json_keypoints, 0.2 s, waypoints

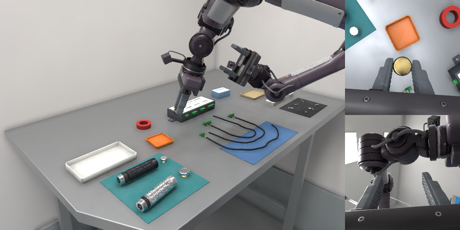R 561 101 274, -8 88 46, 13 47 -87, 59. L 632 237 124, 22 21 -95, 84 -53 8, 28. Camera 2 756 472, 72 -56 -41, -62 -79 0
{"right": {"points": [571.2, -4.8, 218.2, 555.8, 82.4, 308.5, 566.4, 119.8, 239.2]}, "left": {"points": [605.7, 212.4, 238.5, 652.6, 224.4, 126.1, 611.8, 250.4, 122.3]}}

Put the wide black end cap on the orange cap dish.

{"right": {"points": [571.4, -5.2, 218.2, 556.0, 81.9, 308.4, 566.6, 119.4, 239.1]}, "left": {"points": [612.4, 211.9, 210.5, 651.7, 243.1, 101.0, 635.5, 254.8, 100.4]}}
